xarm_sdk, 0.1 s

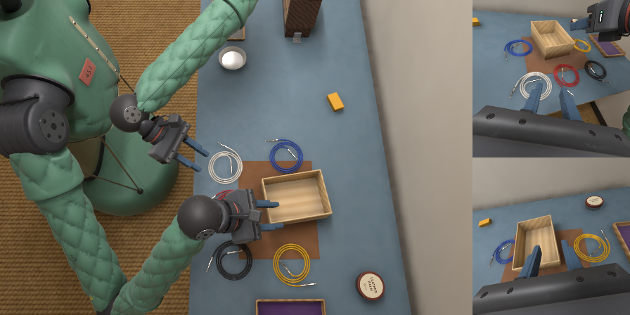R 645 -433 117, 80 12 -59, 15 -99 0, 40. L 461 -287 96, 72 -33 -61, -42 -91 0, 34. Camera 547 -586 924, 1 35 -94, 100 0 1
right.set_servo_cartesian([644.9, -433.4, 117.4, 179.8, -53.9, 9.0])
right.set_gripper_position(309)
left.set_servo_cartesian([461.3, -286.9, 95.9, -180.0, -52.7, -24.6])
left.set_gripper_position(265)

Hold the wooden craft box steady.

right.set_servo_cartesian([645.0, -433.5, 117.2, 179.8, -53.9, 9.0])
left.set_servo_cartesian([461.3, -287.1, 95.7, -179.9, -52.7, -24.6])
